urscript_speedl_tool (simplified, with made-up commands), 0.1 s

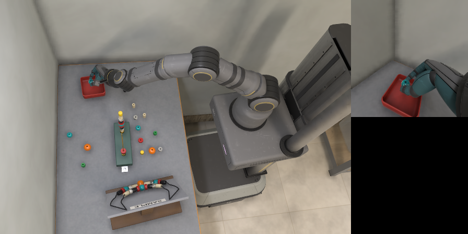R -204 1139 668, -57 81 -13, -22 0 98, 8, tips 13 24 105, 13 51 105, 5 38 52. Base. Camera 1959, 10 90 42, 99 -11 0

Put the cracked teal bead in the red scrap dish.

speedl(in_tool([-0.044, 0.000, 0.061, 0.00, 0.00, 0.00]), a=5)
rq_move(255)
set_thumb([0.000, 0.000, 0.000])
set_index([0.000, 0.000, 0.000])
set_middle([0.000, 0.000, 0.000])
set_base([0.000, 0.000, 0.00])
